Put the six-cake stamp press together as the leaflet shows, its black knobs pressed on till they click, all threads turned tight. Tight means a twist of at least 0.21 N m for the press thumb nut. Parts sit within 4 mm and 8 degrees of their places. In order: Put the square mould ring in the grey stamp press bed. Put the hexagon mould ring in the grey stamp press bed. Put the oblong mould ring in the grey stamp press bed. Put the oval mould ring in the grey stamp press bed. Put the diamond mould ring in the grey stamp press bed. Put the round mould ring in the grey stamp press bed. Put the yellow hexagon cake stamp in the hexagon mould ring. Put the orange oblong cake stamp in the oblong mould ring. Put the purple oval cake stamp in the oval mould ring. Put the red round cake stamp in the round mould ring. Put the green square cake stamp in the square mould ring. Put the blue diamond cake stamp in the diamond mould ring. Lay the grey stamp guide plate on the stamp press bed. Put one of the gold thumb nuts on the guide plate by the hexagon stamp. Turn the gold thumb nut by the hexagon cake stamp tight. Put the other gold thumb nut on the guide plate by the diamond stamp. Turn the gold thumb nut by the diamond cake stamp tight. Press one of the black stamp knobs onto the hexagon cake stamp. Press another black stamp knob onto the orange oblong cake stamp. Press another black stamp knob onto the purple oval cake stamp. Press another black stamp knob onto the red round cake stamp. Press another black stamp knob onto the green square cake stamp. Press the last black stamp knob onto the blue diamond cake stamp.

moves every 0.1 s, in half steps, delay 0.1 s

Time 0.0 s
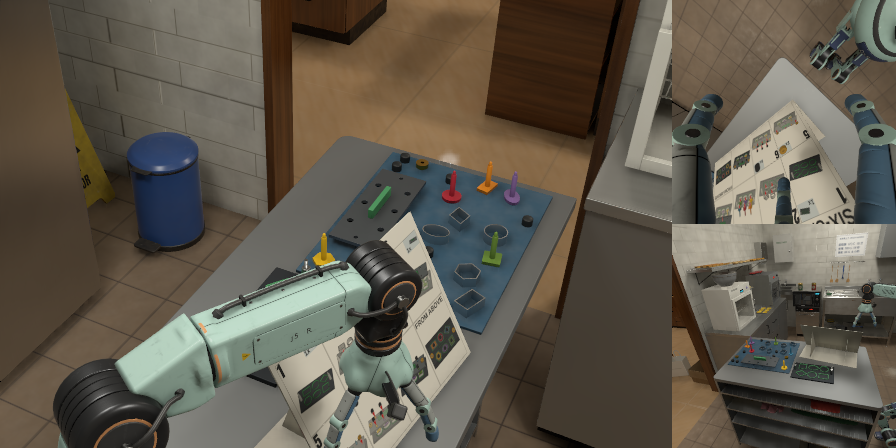C537 R515739453500600500403500526142t500418647i571541647m429541647e441687408

hold
R500496500
R500486500e499486498
R499474498e501472496
R500462500e501462496
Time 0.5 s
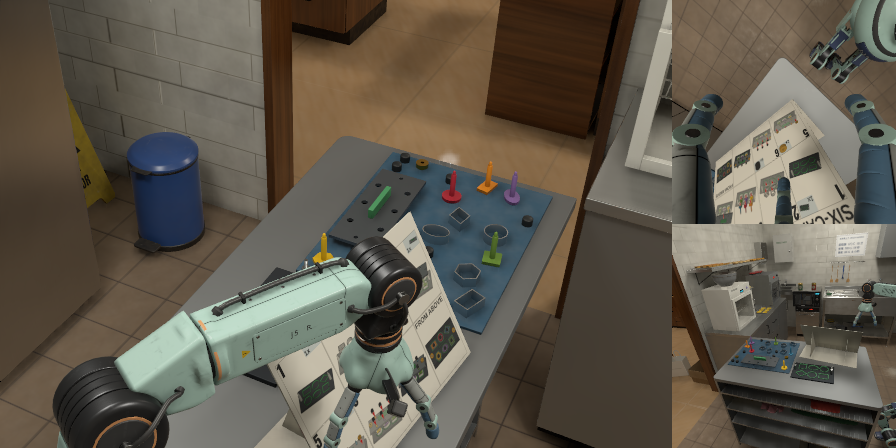C537 R515737453500600500403500526142t500418647i571541647m429541647e441686408

R500454500e503460497
R500448500e504460499
R501454502e504462499
R501460502e502462499
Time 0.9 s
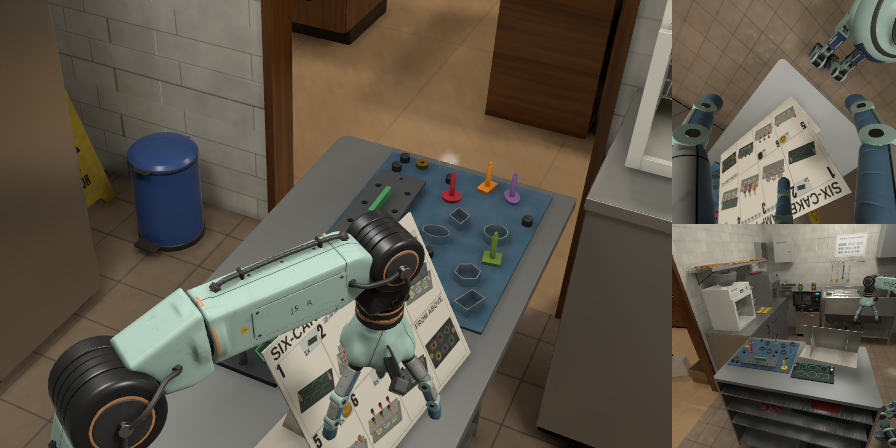C537 R515725453500600500403500526142t500418647i571541647m429541647e442676407

R500460500e502460499
R500458500e499458498
R501456502e499456498
R501456502e500456500
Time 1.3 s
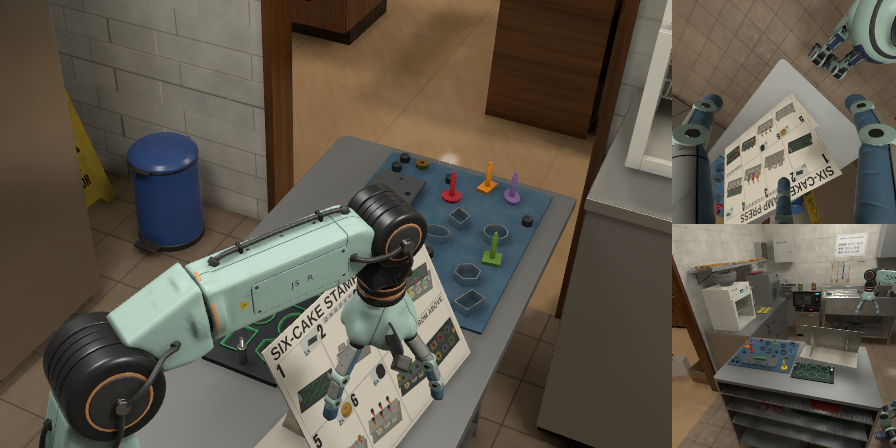C537 R515716453500600500403500526142t500418647i571541647m429541647e442667407

R500458500e499454498
R500458500502500499500e499452498
R500456500e499452498
R500460500e499454498
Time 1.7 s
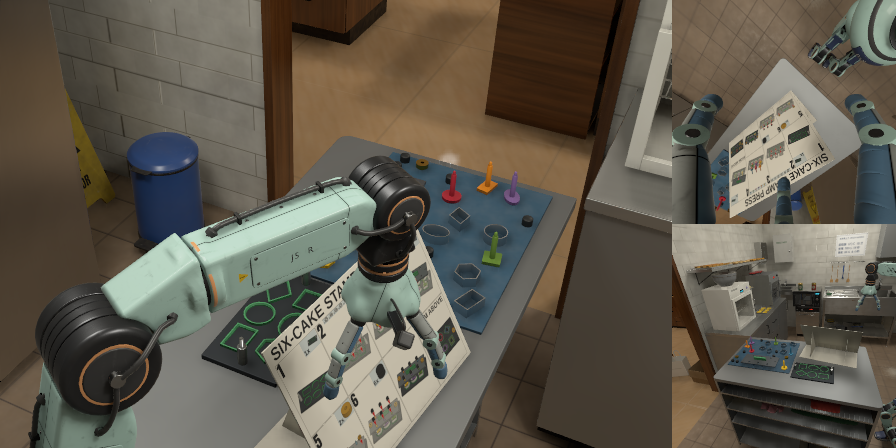C537 R515706453500600501403499526142t500418647i571541647m429541647e442657407

R500464500e500452500
R500472500e499450498
R500486500498500501500e499460498
hold
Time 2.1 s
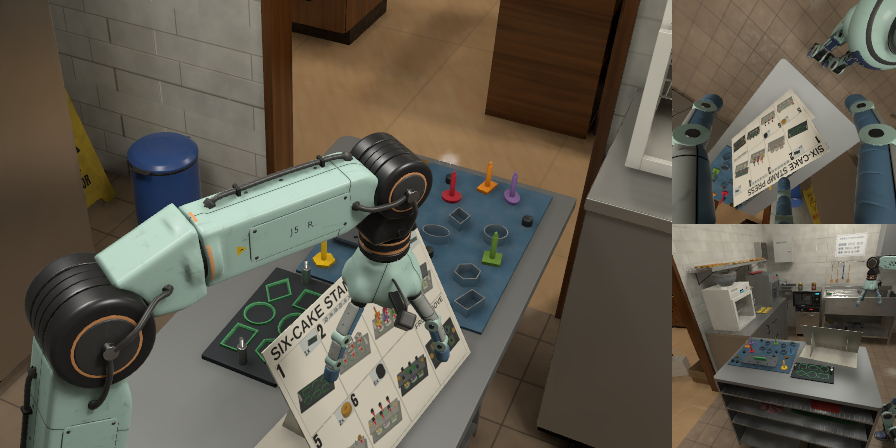C537 R515700454500600501403500526142t500418647i571541647m429541647e442647406

hold
hold
hold
hold
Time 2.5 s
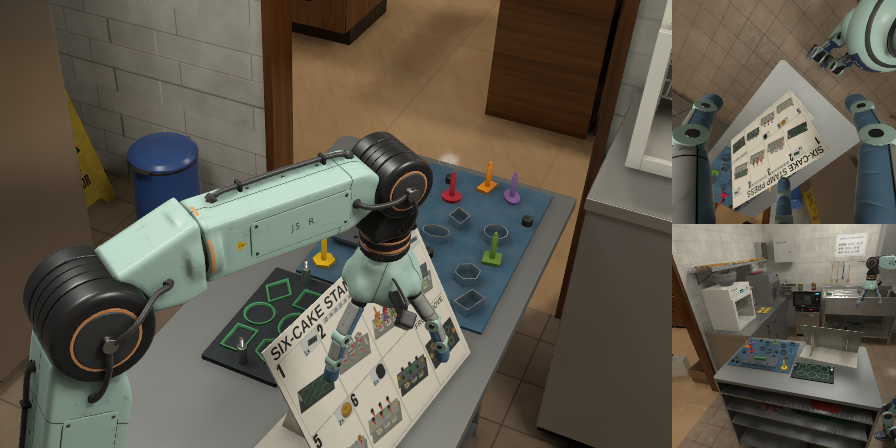C537 R515700453500600500403500526142t500418647i571541647m429541647e442647406

hold
B500501499
B500503498
B500506497
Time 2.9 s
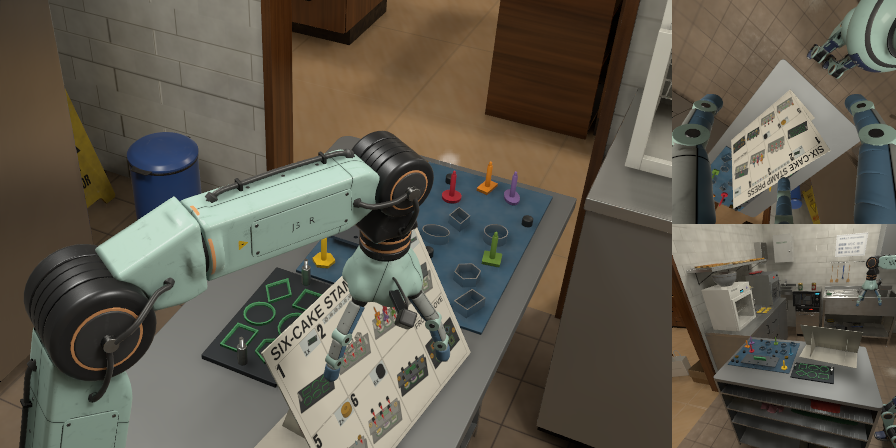C537 R515700453499600500404499526142t500418647i571541647m429541647e441646406

B500508496
B500510494
B500512493
B499514492
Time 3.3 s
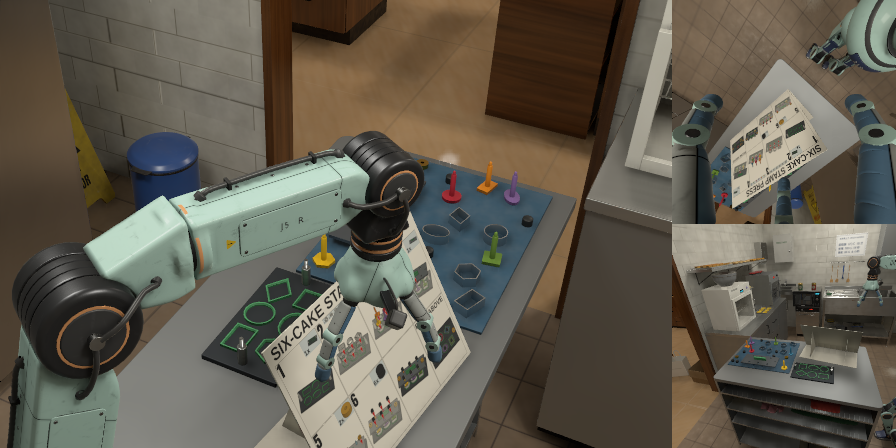C537 R512700453499600500404499528142t500418647i571541647m429541647e439646407

B499515491
B500517489
B500519488
B499521488
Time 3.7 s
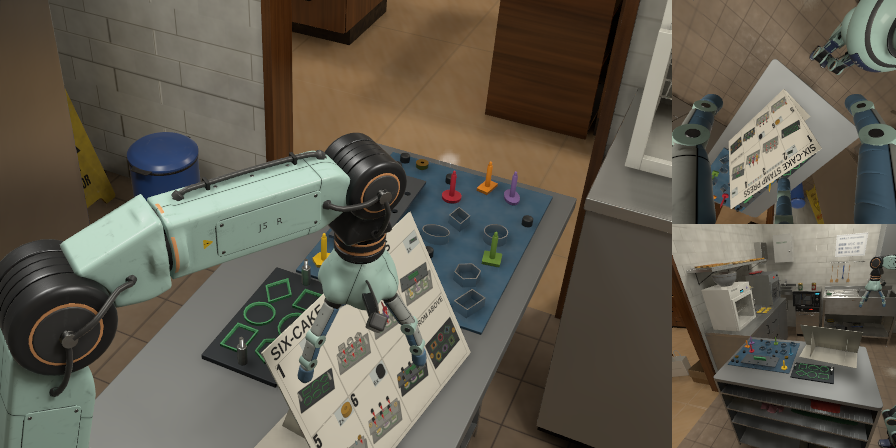C537 R506700452499600500405499531142t500418647i571541647m429541647e431646409

B499523487
B500525485
B500526484
B499528483
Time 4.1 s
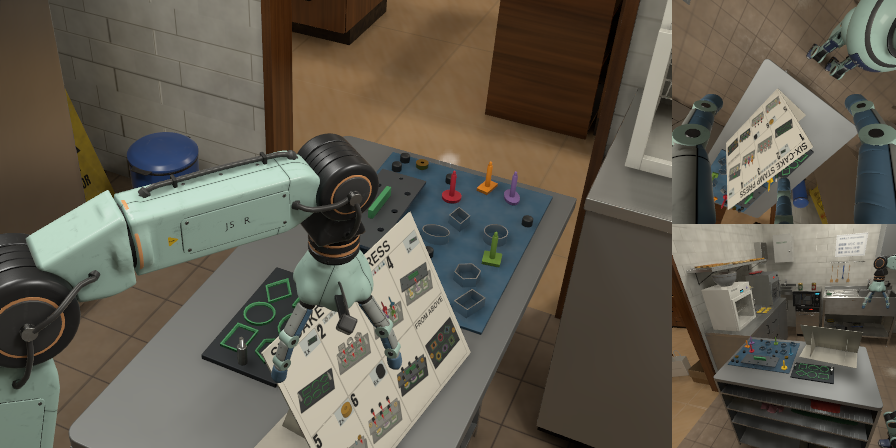C537 R498700451499600500406499535142t500418647i571541647m429541647e421646411

B499529483
B499531482
B500532481
B500533480
